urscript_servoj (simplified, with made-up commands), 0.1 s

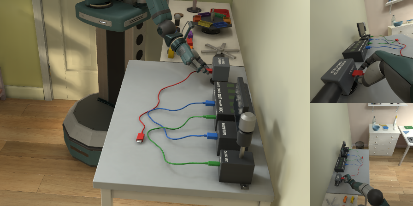R joints -73 49 93 -25 67, 242 713 56, -35 74 -58, 90 43 1, 8, tips 16 31 124, 16 63 126, 6 45 62. Torso joints 540. Base. Camera 1540 1351 796, -70 -47 -53, -57 82 3
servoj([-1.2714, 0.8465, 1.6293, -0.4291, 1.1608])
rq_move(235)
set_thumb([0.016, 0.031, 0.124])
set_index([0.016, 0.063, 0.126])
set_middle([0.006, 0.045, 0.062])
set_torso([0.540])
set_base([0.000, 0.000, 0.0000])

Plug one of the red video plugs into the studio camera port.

servoj([-1.2722, 0.8483, 1.6284, -0.4292, 1.1607])
rq_move(227)
set_thumb([0.016, 0.029, 0.124])
set_index([0.016, 0.066, 0.126])
set_base([0.000, 0.000, -0.0002])
